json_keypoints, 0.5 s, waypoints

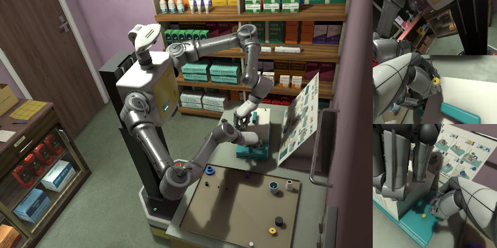R 550 -33 62, -2 30 -95, 93 36 10, 5, tips 17 40 134, 25 61 135, 7 61 135, -11 44 72. L 492 36 126, 0 -1 -100, 68 73 0, 18, tips 16 -36 133, 25 -69 135, 7 -70 135, -11 -44 68. Base. Camera 832 -1060 1168, -39 65 -65, 91 37 -18
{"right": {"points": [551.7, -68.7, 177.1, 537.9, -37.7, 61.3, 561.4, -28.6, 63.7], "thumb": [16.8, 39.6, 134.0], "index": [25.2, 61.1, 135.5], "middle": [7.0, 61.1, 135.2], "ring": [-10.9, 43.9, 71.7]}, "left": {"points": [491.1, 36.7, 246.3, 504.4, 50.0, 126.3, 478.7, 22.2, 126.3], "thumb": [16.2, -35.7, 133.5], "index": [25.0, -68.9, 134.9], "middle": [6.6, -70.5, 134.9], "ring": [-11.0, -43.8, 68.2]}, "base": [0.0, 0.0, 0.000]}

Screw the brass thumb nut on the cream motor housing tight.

{"right": {"points": [552.7, -69.2, 162.8, 532.9, -39.5, 47.0, 563.4, -27.8, 49.5], "thumb": [16.4, 39.9, 133.9], "index": [25.2, 61.3, 135.5], "middle": [7.6, 76.6, 142.3], "ring": [-10.9, 43.9, 71.8]}, "left": {"points": [492.4, 33.9, 246.5, 502.9, 29.9, 126.5, 481.0, 36.5, 126.5], "thumb": [15.9, -44.4, 130.8], "index": [25.1, -64.2, 134.0], "middle": [6.6, -64.8, 133.2], "ring": [-11.0, -44.8, 63.1]}, "base": [0.0, 0.1, 0.001]}
